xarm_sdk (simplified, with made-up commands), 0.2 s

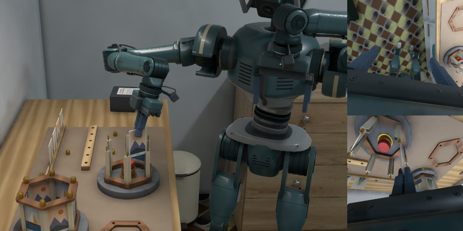R 390 -323 222, 25 -18 -95, 57 82 0, 1. L 486 113 439, 0 0 -100, 0 -100 0, 110. Base. Camera 1663 298 934, -84 -33 -42, -38 93 2
right.set_servo_cartesian([390.2, -322.8, 222.2, -179.8, 18.0, 145.1])
right.set_gripper_position(8)
left.set_servo_cartesian([486.4, 113.0, 439.2, 180.0, -0.1, 0.0])
left.set_gripper_position(850)
base.move(0.0, 0.0, 0.0)

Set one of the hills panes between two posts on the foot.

right.set_servo_cartesian([390.2, -322.8, 209.2, -179.8, 18.0, 145.1])
right.set_gripper_position(0)
base.move(0.1, 0.1, 0.0)
